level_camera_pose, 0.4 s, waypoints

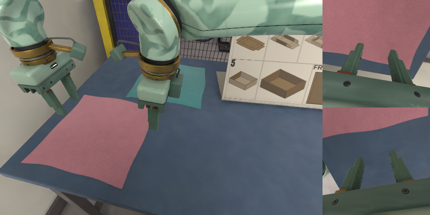R -11 270 251, -5 100 3, 21 -1 98, 46. L -239 273 299, 5 100 -1, -22 1 -98, 46. Base. Head 12 44. Camera 376, 0 70 72, 100 0 0
R497568313495600503521499598046 L440568325505600499478501402046 B500500500 E500500

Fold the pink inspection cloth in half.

R498568313 B500551501
